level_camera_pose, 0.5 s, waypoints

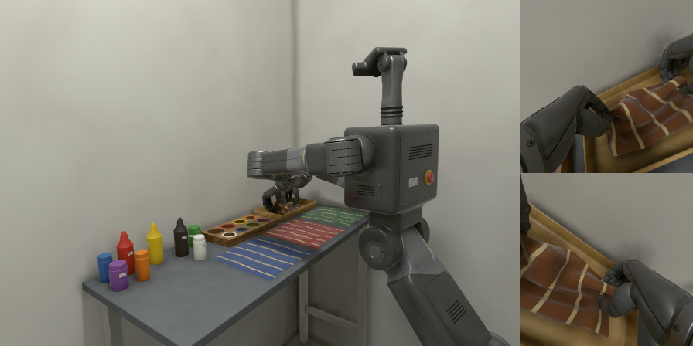R 156 429 1633, -4 100 -3, -79 -1 61, 32, tips 16 30 122, 21 74 125, 4 80 124, -12 80 122, -27 80 110. L 60 405 1486, 9 96 25, 79 8 -61, 0, tips 16 -46 121, 16 -59 126, 4 -54 123, -13 -51 122, -28 -53 110. Base. Camera 448, 0 16 99, 100 3 0
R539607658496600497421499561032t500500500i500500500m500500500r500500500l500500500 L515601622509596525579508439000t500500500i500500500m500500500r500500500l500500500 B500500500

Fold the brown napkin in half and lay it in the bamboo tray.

R538608659496600498421498561050t498482502i501504501m500498501r500499500l500500499 L514601622509596525579508439000t503477487i503521492m501505497r500499500
